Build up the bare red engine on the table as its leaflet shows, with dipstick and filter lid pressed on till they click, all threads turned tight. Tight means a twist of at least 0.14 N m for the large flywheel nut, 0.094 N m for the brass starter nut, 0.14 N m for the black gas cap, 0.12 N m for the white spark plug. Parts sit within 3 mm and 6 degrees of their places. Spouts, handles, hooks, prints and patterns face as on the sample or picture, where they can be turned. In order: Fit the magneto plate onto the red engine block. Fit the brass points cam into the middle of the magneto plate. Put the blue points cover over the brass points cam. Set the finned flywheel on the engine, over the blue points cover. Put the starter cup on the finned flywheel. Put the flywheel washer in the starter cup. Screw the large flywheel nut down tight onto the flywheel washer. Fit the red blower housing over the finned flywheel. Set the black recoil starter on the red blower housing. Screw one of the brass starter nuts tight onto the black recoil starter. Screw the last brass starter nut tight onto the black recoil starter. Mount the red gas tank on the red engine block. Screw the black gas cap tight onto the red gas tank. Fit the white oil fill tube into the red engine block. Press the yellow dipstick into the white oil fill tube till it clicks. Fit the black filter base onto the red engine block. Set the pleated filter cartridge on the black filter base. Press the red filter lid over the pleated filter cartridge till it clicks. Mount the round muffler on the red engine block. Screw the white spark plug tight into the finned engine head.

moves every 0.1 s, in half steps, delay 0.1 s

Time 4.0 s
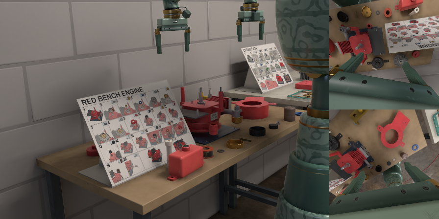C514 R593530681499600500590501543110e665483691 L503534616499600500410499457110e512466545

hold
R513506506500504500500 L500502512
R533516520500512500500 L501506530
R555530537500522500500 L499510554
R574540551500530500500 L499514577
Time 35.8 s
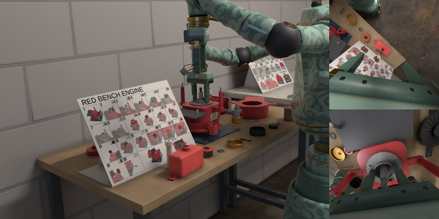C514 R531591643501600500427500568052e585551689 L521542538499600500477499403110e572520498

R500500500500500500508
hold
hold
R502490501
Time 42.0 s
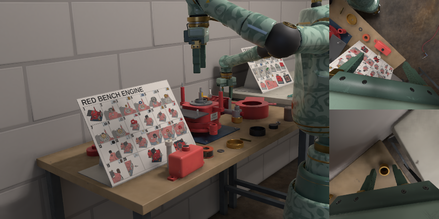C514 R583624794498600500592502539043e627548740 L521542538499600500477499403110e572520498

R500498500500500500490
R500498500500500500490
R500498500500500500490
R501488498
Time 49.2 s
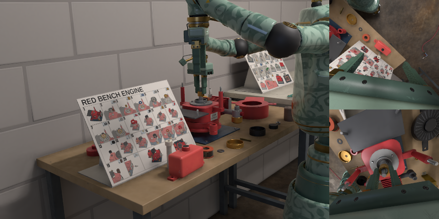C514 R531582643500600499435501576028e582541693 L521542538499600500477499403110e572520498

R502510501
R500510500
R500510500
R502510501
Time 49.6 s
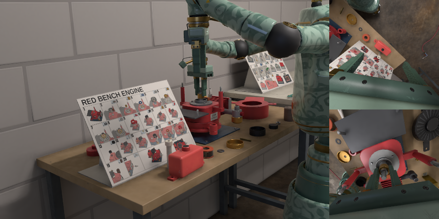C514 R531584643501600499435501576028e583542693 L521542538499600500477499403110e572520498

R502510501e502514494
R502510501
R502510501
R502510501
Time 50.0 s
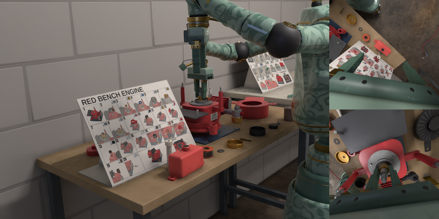C514 R531587643500600499435501576028e583545692 L521542538499600500477499403110e572519498

R502510501
R502510501
hold
R500498500
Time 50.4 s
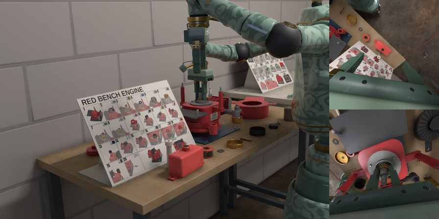C514 R531588643500600499435501576028e584546692 L521542538499600500477499403110e572519498

hold
hold
hold
hold
hold
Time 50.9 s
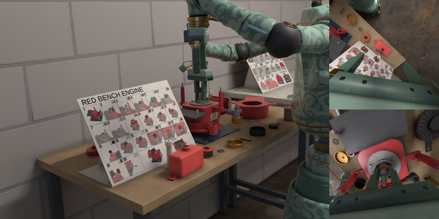C514 R531588643501600499435501576028e584546692 L521542538499600500477499403110e572520498

R502500501500500500510
R502500501500500500509
hold
hold
R501494498
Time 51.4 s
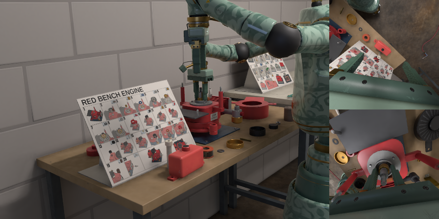C514 R531588643501600499435501576037e584546692 L521542538499600500477499403110e572519498

R501474498
R502448501
R502422501
R500410500
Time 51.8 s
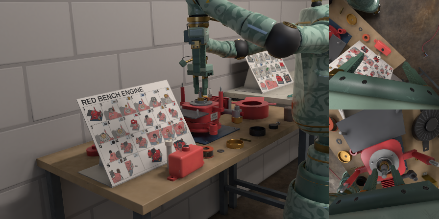C514 R531580643500600499435501576037e583542692 L521542538499600500477499403110e572520498

R500422500
R502446501
R502472501
hold
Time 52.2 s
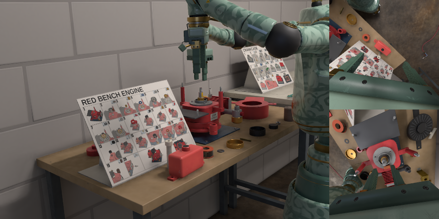C514 R531566643500600499435501576037e581530693 L521542538499600500477499403110e572520498

hold
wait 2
B500501498
B500506492
B500512482
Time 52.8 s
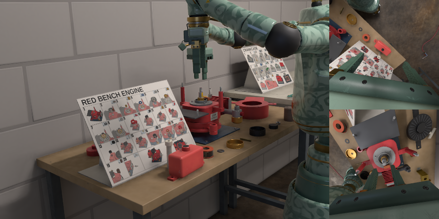C514 R531566643501600499435501576037e581529693 L521542538499600500476499403110e572520498

B501519472
B501525464
B501531456
B501536448
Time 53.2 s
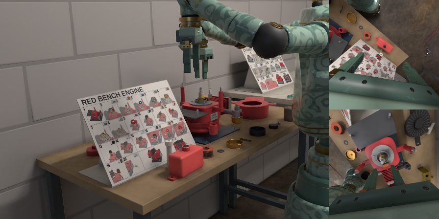C514 R532566646501600499441501581037e586529692 L514542542499600500469499405110e561520498

B502541441
B503546435
B504549430
B504552425
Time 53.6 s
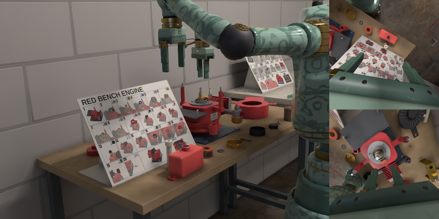C514 R535566651500600499456501590037e596529687 L499542551499600500453499412110e538519500

B504554422
B504555420
B504556418
B504556419
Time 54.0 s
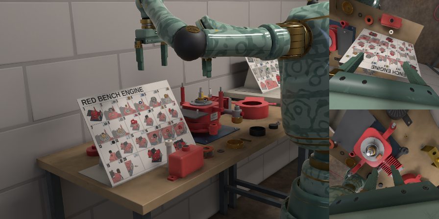C514 R540566657500600499478501598037e607529678 L482542568499600500434499425110e508519509

B504556420
B504554423
B504551426
B504548430
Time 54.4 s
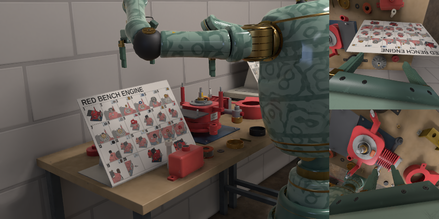C514 R547566661500600499502501600037e617529665 L468542589499600500418499443110e480519526

B503544436
B502540442
B501535449
B501530458
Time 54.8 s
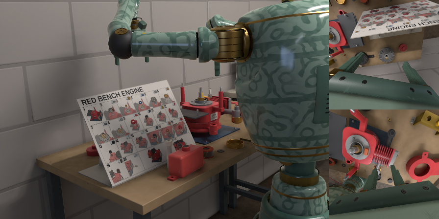C514 R553566664500600499522501598037e623529654 L462542609499600500408499461110e461519544

B501524466
B501518474
B500511484
B500505493
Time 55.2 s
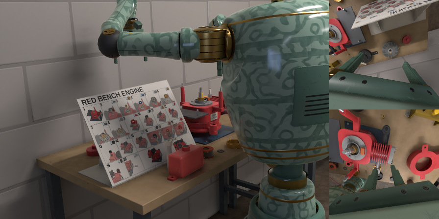C514 R556566665500600499532501595037e625529647 L460542620499600500404500471110e452519556

hold
hold
hold
hold
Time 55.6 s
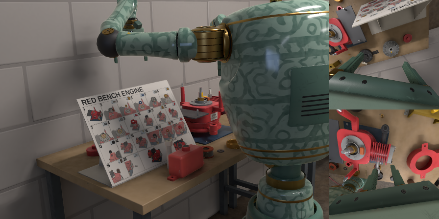C514 R557566665500600499533501594037e625529647 L460542621499600500404499472110e451519557

R522508505500508500503
R546518514500516500509
R573530525500526500500
R592540530500532500506
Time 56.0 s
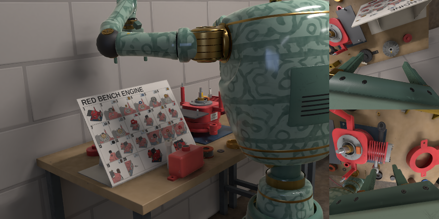C514 R561568666500600499539501592046e629530648 L460542621499600500404500472110e451520557

R603544533500536500500e595534499
R606544534500538500506e593534493
R606544534500538500500e588528487
R605544535500536500506e584524482
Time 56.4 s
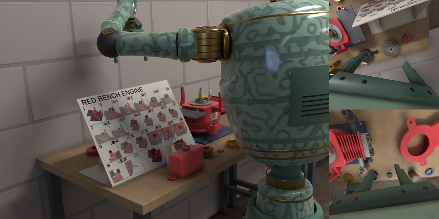C514 R583577674499600500562501579058e649537648 L460542621499600500404500472110e451520557

R605544535500536500500e579520479
R606544534500538500507e573522475
R605544535502538499500
R603544533502538499500
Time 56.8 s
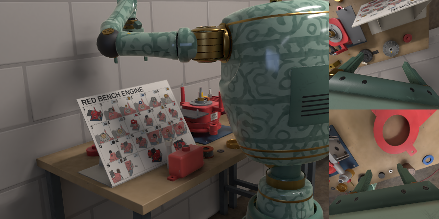C514 R605587682498600500581502558071e667542643 L460542621499600500404500472110e451520557

R606544534500538500500
R606544534500536500500
R605544535502536499500
R603544533502536499500
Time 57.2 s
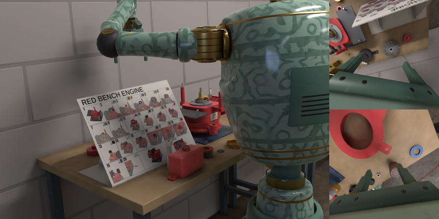C514 R628597689498600500594502533071e679545637 L460542621499600501404499472110e451520557

R602548532502538499500
R598550533502538499500
R584554529502532499500
R568558522500528500500
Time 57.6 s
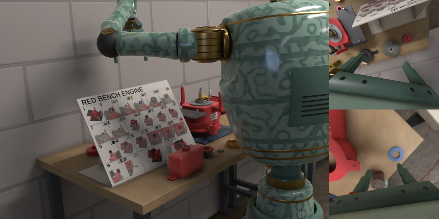C514 R650607697499600501600501505071e684547632 L460542621499600501404499472110e451520557

R540550514502522499500
R517538504502514499500
R503522500502506499500
hold
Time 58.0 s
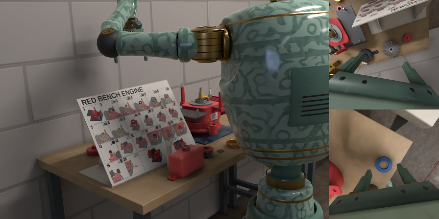C514 R661618701499600501599501488071e683551632 L460542621499600500404499472110e451520557

hold
R500498500500500500500
hold
hold
R497516500
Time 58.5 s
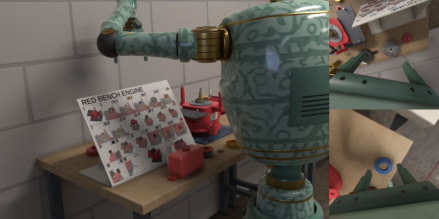C514 R661619701499600501599501487071e683551632 L460542621499600500404499472110e451520557

R497530500501500502500
R497532500
R500522500
R502512499
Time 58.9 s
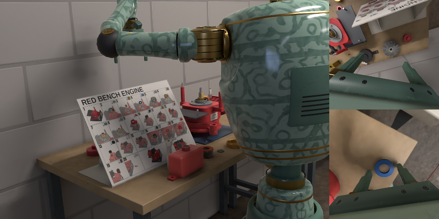C514 R660624701498600501599502487071e681553632 L460542621499600500404499472110e451520557

R502502499500500500460
R499498498500500500460
R499498498500500500460
R500500500500500500490
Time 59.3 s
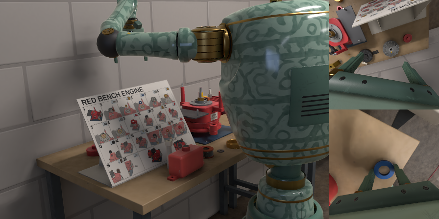C514 R660626701499600501599502487053e680554632 L460542621499600500404499472110e451520557

R500496500500500500490
R500482500500498500490
R496464498500494500500
R482442491500484500500
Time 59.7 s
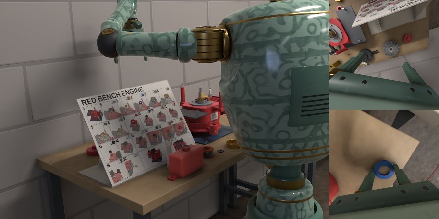C514 R660625701499600501599501488053e681554632 L460542621499600500404499472110e451520557

R465426483500472500500
R440424472498464501500
R415430461498460501500
R400442455500458500500
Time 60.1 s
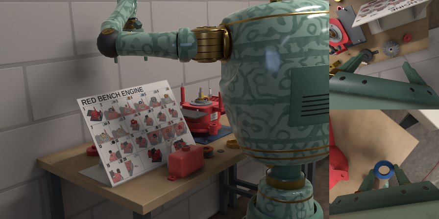C514 R652610697498600502600502507053e685549631 L460542621499600500404499472110e451520557

R392456452497458500500
R389462452497458500500
R389462452498456501500
R389460452498456501500
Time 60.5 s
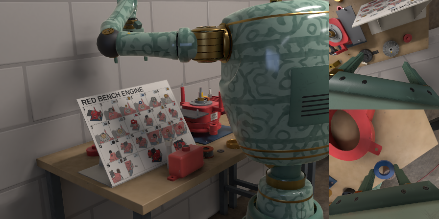C514 R630600687499600501593501537053e681547635 L460542621499600500404499472110e451520557

R389462452500458500500
R389462452500458500500
R391462450498458501500
R391462450498458501500
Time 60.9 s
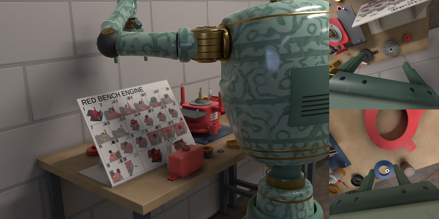C514 R606592677499600501576500565053e670545641 L460542621499600500404499472110e451520557

R392462452500458500500
R392462452500458500500e412486519
R392462452500458500500e405486514
R392462452500458500500e403482508
